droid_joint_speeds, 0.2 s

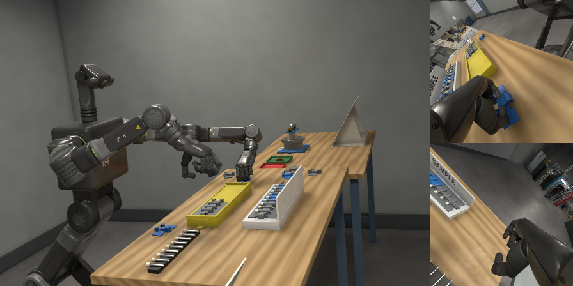R joints 94 55 -65 70 79 -78 4, 602 -399 231, 0 0 -100, 99 17 0, 21, tips 17 22 106, 17 73 107, 6 44 74, -10 40 66, -22 39 60. L joints 73 46 -67 50 110 -96 -100, 518 355 10, -1 0 -100, 23 97 0, 8, tips 18 -30 106, 18 -62 108, 7 -44 71, -10 -40 63, -21 -39 56. Torso joints 291. Base. Camera 1076 -1671 580, -31 93 -18, 95 30 -11

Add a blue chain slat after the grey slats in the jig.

[0.01, 0.00, 0.00, 0.01, 0.00, -0.01, 0.00, 0.77, 0.000, 0.000, 0.000, 0.000, 0.000, 0.000, 0.000, 0.000, 0.000, 0.000, 0.000, 0.000, 0.000, 0.000, 0.000, 0.16, 0.33, -0.01, 0.91, 0.19, 0.42, 1.15, 1.00, 0.000, 0.000, 0.000, 0.000, 0.000, 0.000, 0.000, 0.000, -0.005, 0.000, 0.000, -0.005, 0.000, 0.000, 0.000, -0.003, 0.000, 0.000, 0.00]
